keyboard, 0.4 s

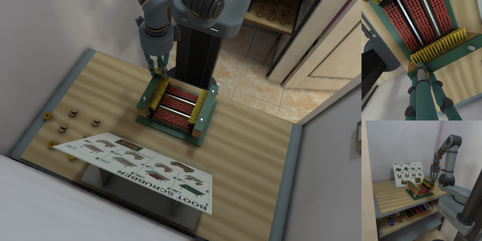R -43 689 506, 0 100 1, -15 1 -99, 28. Base. Camera 838, 5 91 41, 100 -5 0

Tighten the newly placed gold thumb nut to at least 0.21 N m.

> e2 x7
